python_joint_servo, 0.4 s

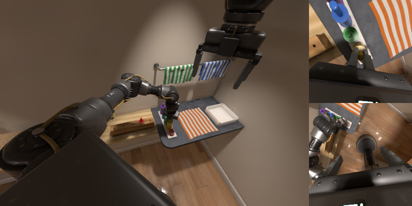R joints 144 -14 -110 66 -85 61 164, 453 56 618, 0 0 -100, 0 -100 0, 110. L joints 77 26 -101 82 -66 -22 154, 600 226 130, 24 5 -97, 18 -98 0, 15. Torso joints 880. Base. Head 35 44. Camera 118 47 780, 60 41 -69, 57 -82 0
right.servo_j([2.507, -0.251, -1.918, 1.159, -1.479, 1.057, 2.858])
right.gripper.move(0.110)
left.servo_j([1.351, 0.457, -1.756, 1.424, -1.158, -0.375, 2.689])
left.gripper.move(0.015)
torso.move(0.880)
base.move(0.000, 0.000, 0.000)
head.move(0.603, 0.761)

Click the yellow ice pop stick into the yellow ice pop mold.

left.servo_j([1.348, 0.456, -1.757, 1.420, -1.155, -0.375, 2.686])
left.gripper.move(0.000)
